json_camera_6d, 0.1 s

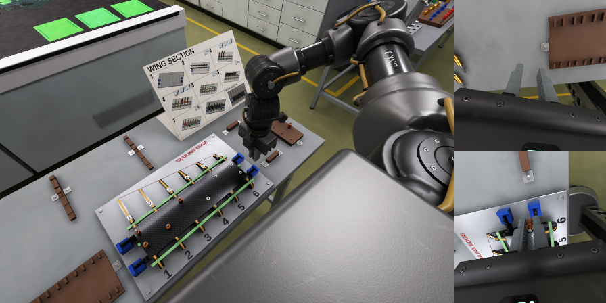R 88 12 716, 1 61 79, 68 58 -45, 11. L -550 419 365, 0 61 79, 93 -30 23, 26. Base. Camera 1518, 0 -61 -79
{"right": {"position": [0.088, 0.012, 0.716], "rotation": [0.734, -0.541, 0.410, 0.679, 0.580, -0.451], "gripper": 0.011}, "left": {"position": [-0.550, 0.419, 0.365], "rotation": [-0.377, -0.732, 0.567, 0.926, -0.297, 0.232], "gripper": 0.026}, "base": [0.000, 0.000, 0.000]}

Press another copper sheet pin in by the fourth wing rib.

{"right": {"position": [0.046, 0.042, 0.694], "rotation": [0.734, -0.539, 0.413, 0.679, 0.579, -0.451], "gripper": 0.000}, "left": {"position": [-0.550, 0.420, 0.365], "rotation": [-0.377, -0.732, 0.568, 0.926, -0.297, 0.232], "gripper": 0.026}, "base": [0.000, 0.000, 0.000]}
